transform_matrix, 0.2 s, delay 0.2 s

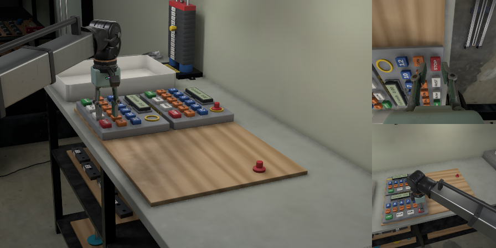R 653 496 83, 0 0 -100, -100 4 0, 35. Base. Camera 169 -889 618, 44 82 -36, 89 -46 3
matrix: -0.040 -0.999 0.004 0.653 -0.999 0.040 0.002 0.496 -0.002 -0.004 -1.000 0.083; gripper: 0.035
base: 0.000 0.000 0.000

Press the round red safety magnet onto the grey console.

matrix: -0.030 -1.000 0.003 0.707 -1.000 0.030 0.002 0.420 -0.002 -0.003 -1.000 0.087
